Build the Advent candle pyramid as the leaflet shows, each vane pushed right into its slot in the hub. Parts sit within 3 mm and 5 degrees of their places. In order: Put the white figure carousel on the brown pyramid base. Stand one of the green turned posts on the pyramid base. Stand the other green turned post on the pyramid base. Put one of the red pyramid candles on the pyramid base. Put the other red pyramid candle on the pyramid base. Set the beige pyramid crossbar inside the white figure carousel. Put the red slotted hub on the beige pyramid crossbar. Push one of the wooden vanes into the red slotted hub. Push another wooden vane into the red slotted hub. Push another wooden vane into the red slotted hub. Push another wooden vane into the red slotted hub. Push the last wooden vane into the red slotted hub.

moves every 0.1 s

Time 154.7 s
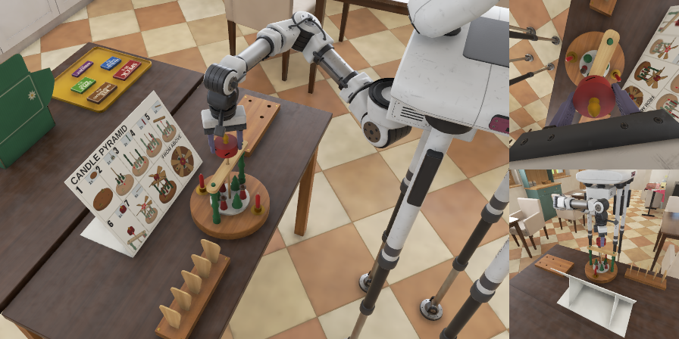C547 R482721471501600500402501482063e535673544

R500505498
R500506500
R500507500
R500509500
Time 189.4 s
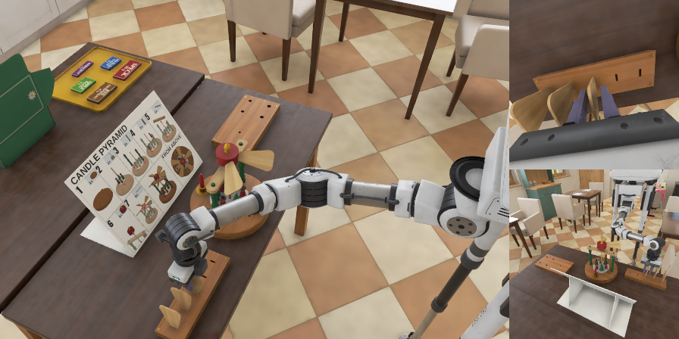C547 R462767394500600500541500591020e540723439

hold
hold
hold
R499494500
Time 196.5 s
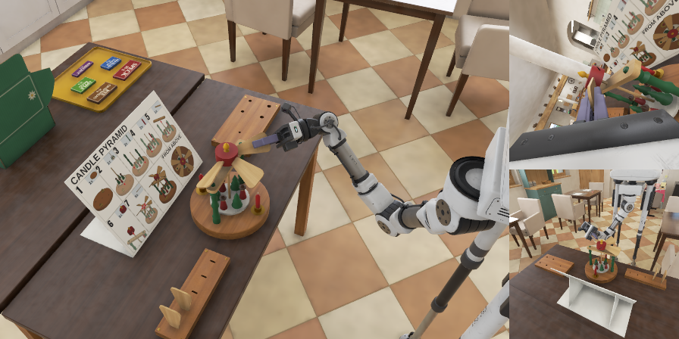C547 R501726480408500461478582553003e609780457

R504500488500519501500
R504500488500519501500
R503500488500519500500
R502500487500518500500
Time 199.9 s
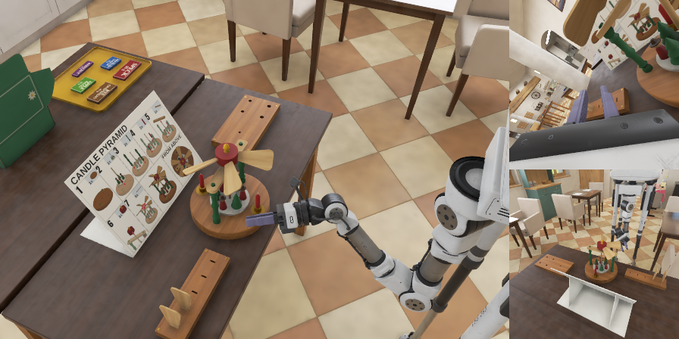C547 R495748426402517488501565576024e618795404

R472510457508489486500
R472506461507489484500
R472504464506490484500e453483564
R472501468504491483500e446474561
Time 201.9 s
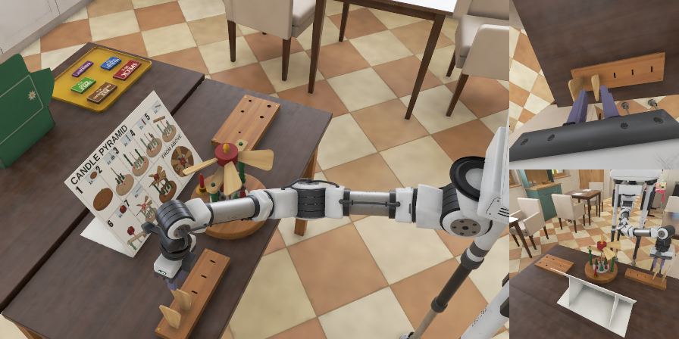C547 R455749384492600494539509592024e536723428

R501539495507502491500
R503539496505501494500
R504533498
R504523499
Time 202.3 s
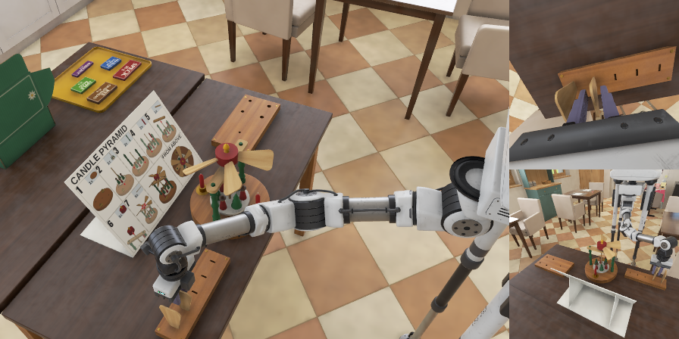C547 R457764382500600500541500591024e536725421

R503516499500500500500
R501508499
hold
hold
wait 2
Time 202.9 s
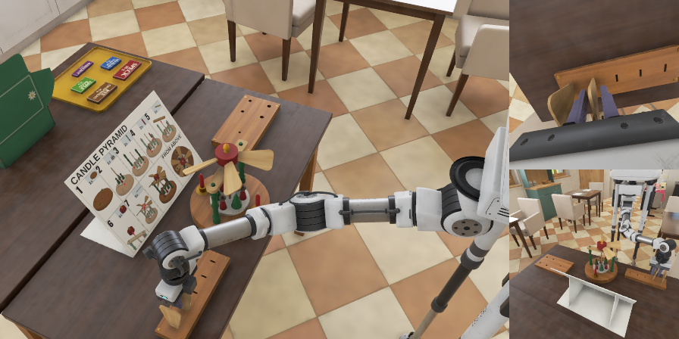C547 R457767382500600500541500591024e536727422

hold
hold
R501500499500500500476
hold
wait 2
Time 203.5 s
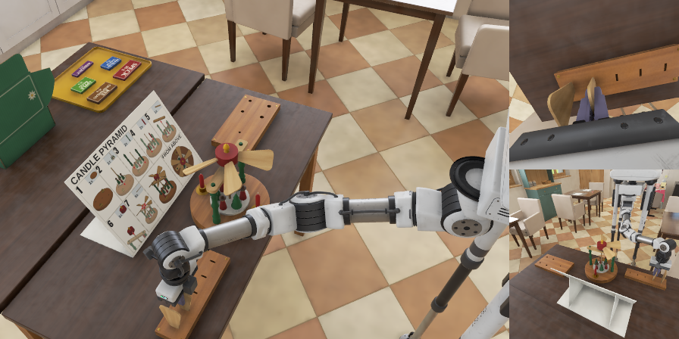C547 R457767382500600500541500591004e536728422

hold
R500500500
R500499500
R500493500
R500487500
R501482501
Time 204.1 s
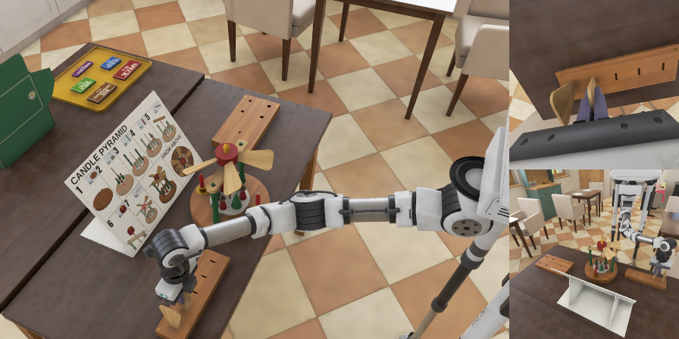C547 R457765382500600500541500591003e536726422

R504481504499500501500
R511482512497499505500e507506529
R519483520495498509500e515510551
R527482528493498512500e526510569
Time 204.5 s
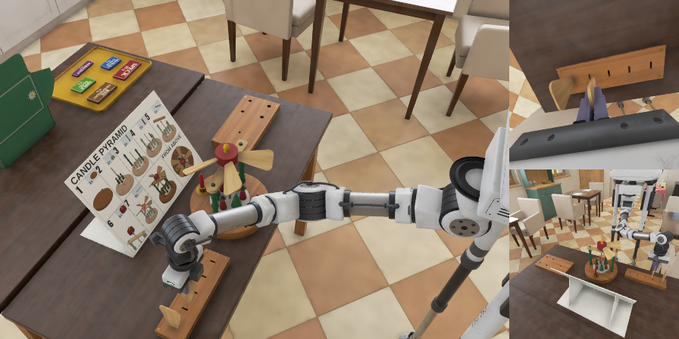C547 R461757386493600497539506592003e539728433

R532478533491498514500e535503577
R535477536489497515500e543506574
R535477537488497515500e548515563
R534477537488497514500e551526550
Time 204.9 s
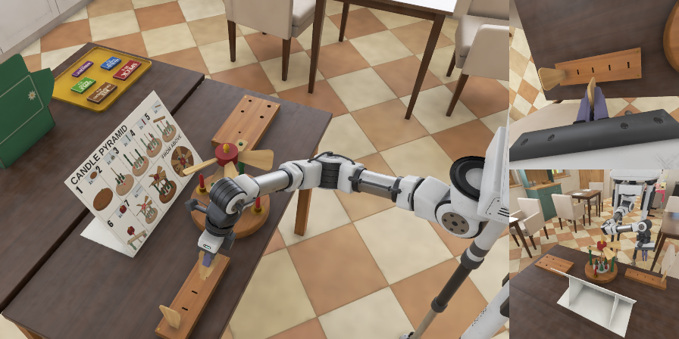C547 R474748401472594483533526591003e555731462

R533476538488498515500
R532475539488498515500
R532475540488498515500
R531476541488498515500
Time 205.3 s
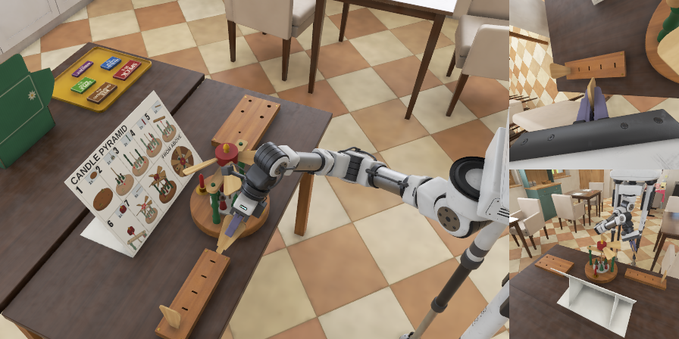C547 R488738417454582467522547586003e576743476

R530476542487498515500
R529476543486497515500
R529476543486497514500
R528477544486497514500e538529492
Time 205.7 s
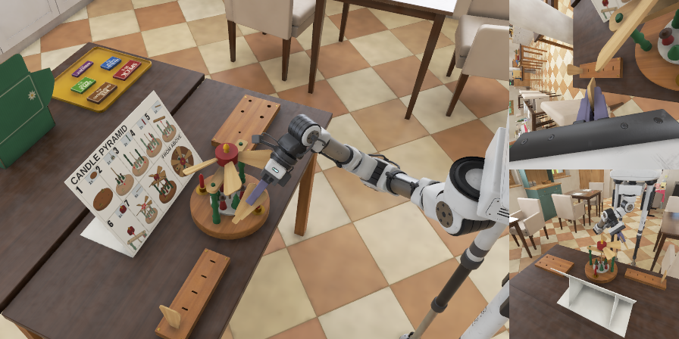C547 R500728434440563451508565575003e597756479

R527478545486497514500
R525479547486497514500
R523479548486496513500
R520480549486495513500
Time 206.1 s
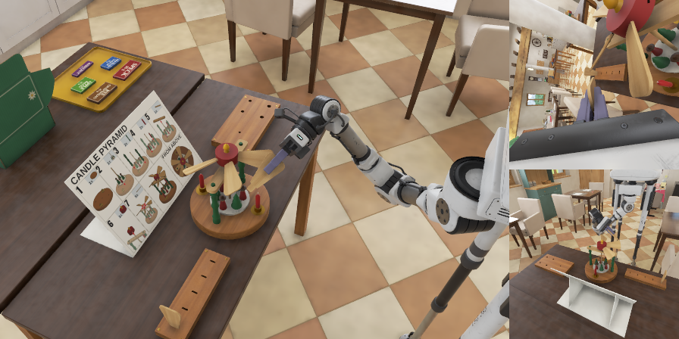C547 R511720453432539438490579561003e609764475

R518482550486494513500
R513485552486494513500
R507489554487492513500
R497495554489490512500
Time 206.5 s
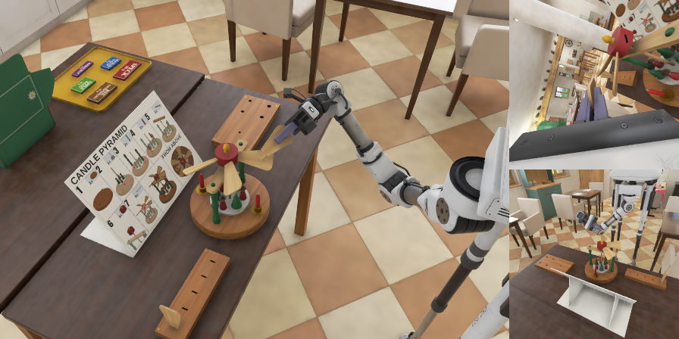C547 R516713475434513426469585542003e610764476

R487502551491488510500
R474510543496488507500
R465517533500488505500
R462520520503490502500
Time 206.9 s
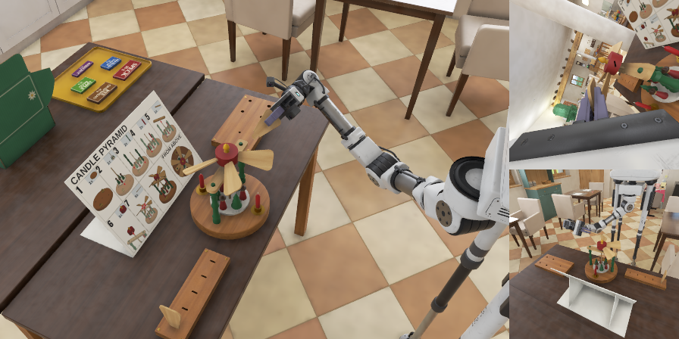C547 R508716493447499415453583529003e598751483

R465520511505492500500
R473516504505495499500
R482511501504497499500
R491506500
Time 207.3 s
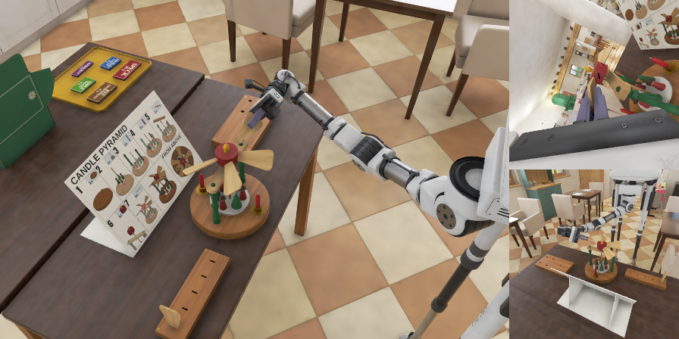C547 R497722496455503411450582528003e586738484

hold
hold
hold
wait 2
R498501499
